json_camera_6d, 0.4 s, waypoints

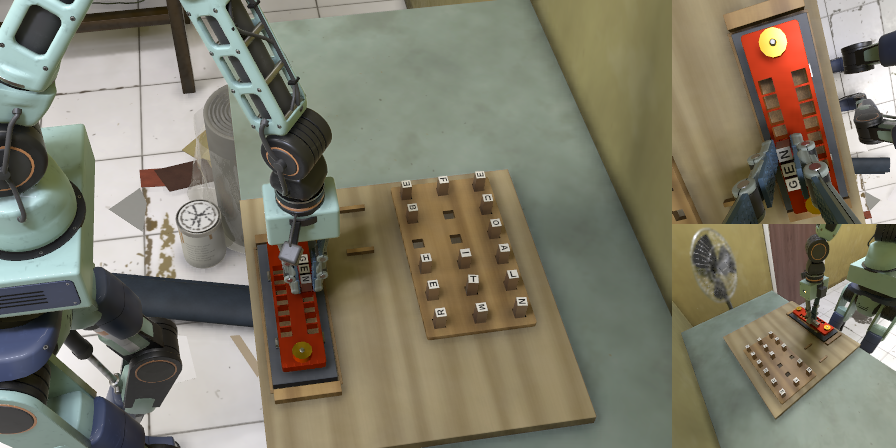R -43 77 1322, 1 62 78, -99 12 -7, 19. Base. Camera 1162, 0 -62 -78
{"arm": {"position": [-0.043, 0.077, 1.322], "rotation": [0.137, 0.776, -0.615, -0.990, 0.116, -0.075], "gripper": 0.019}, "base": [0.000, 0.000, 0.000]}

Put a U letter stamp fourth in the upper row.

{"arm": {"position": [-0.043, 0.073, 1.318], "rotation": [0.138, 0.776, -0.615, -0.990, 0.117, -0.075], "gripper": 0.019}, "base": [0.000, 0.000, 0.000]}
